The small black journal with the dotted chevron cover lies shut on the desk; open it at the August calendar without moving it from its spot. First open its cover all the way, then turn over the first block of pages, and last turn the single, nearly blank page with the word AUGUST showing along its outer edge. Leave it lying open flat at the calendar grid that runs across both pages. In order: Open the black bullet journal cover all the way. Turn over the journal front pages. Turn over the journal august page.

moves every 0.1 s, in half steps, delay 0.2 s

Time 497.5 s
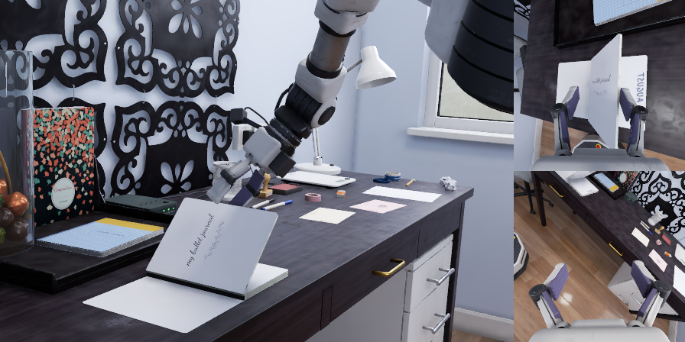C509 R663525550414551509484458589096e710449481 L488553515438578498544538581063e534455460

L460492427521502501500
L461508434521500501506
L467524442519498500500
L471534450518498498511
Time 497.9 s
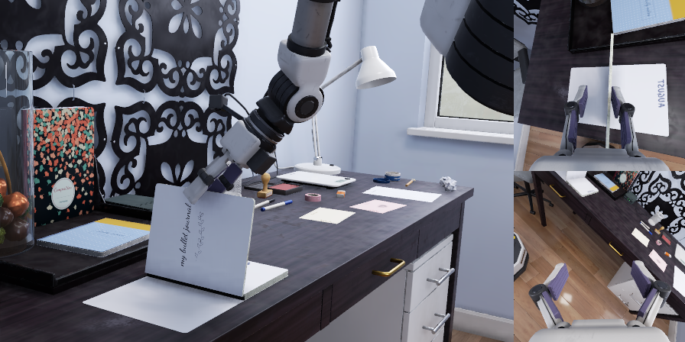C509 R663525549414551509484458589096e710449481 L480549501436576510545527585038e523442450

L468544445516498495500
L467550438516496495500
L468558440515496493500
L472560452514498490500
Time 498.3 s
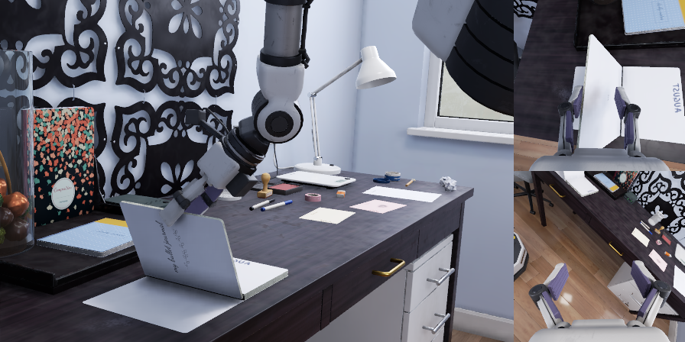C509 R663525549414551509484458589096e710450481 L473555489437575520545514588051e509443444

L479560468515498488500
L488556479514496490500
L496550488509496493500
L497544490504498495500
